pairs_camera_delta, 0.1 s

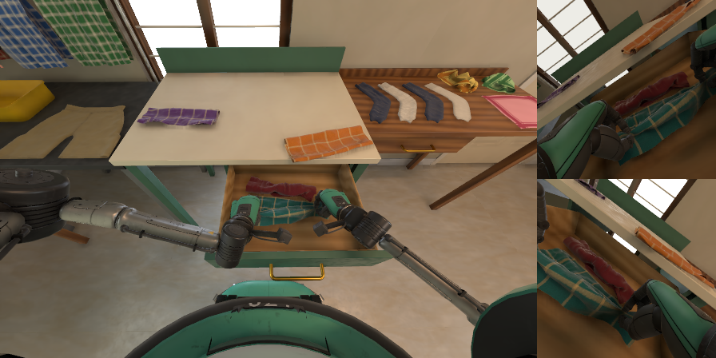R 166 100 600, -12 43 89, -14 -90 41, 0, tips 16 40 123, 17 55 124, 7 45 62, -11 43 56, -22 42 51. L -35 114 562, 11 42 90, 1 91 -42, 0, tips 16 -42 122, 16 -56 124, 6 -45 63, -10 -43 56, -22 -42 51. Base. Head 0 48. Camera 1294, 0 -58 -82

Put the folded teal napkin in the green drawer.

R: position x=+1 y=-1 z=+1 rotation rx=-0.8 ry=+0.1 rz=+0.2 thumb thumb_x=+1 thumb_y=+9 thumb_z=-3 index index_x=+2 index_y=-9 index_z=-3 middle middle_x=+0 middle_y=-1 middle_z=+1 ring ring_x=+0 ring_y=+0 ring_z=+0 little little_x=+0 little_y=+0 little_z=+0 | L: position x=+0 y=-3 z=+7 rotation rx=-0.6 ry=+0.1 rz=+0.2 thumb thumb_x=+0 thumb_y=-7 thumb_z=-2 index index_x=+1 index_y=+8 index_z=-3 middle middle_x=+0 middle_y=+0 middle_z=+0 ring ring_x=+0 ring_y=+0 ring_z=+0 little little_x=+1 little_y=+1 little_z=+1 | base forward=+0 left=+0 turn_left=+0.0
